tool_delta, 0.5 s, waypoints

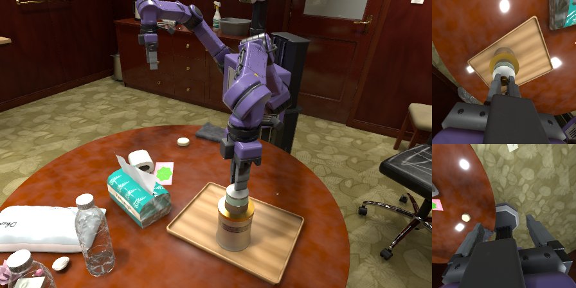R -258 342 1217, 0 100 0, -32 0 95, 94. L 68 417 528, 0 100 0, -32 0 95, 17. Base. Camera 614, 2 51 86, 100 -4 0

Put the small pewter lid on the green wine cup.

R500500500 L499501504500500500535 B500500500
